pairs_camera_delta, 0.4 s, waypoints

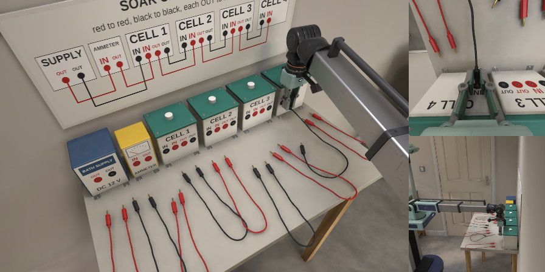R 289 -111 859, 6 70 71, -88 37 -29, 12. Base. Camera 629, -6 -70 -72

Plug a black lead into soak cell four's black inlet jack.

position x=-6 y=-8 z=+10 rotation rx=+0.3 ry=+0.0 rz=+0.1 grip=-11 | base forward=+0 left=+0 turn_left=+0.0
